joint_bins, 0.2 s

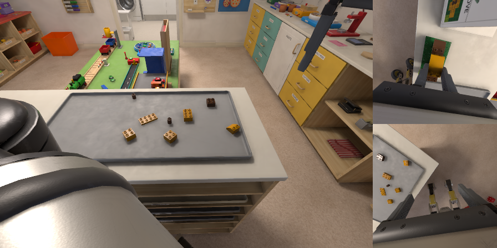R joints 125 10 -95 80 -56 97 -109, 403 8 317, 0 0 -100, 0 -100 0, 110. L joints 81 141 -90 71 -82 87 -121, -90 701 122, 0 0 -100, 77 64 0, 30. Torso joints 355. Base. Head 40 46. Camera 102 52 429, 53 45 -72, 64 -76 0

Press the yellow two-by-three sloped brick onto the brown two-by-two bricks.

128 128 128 128 128 128 128 255 130 128 124 129 127 125 129 3 128 128 128 128 128 128
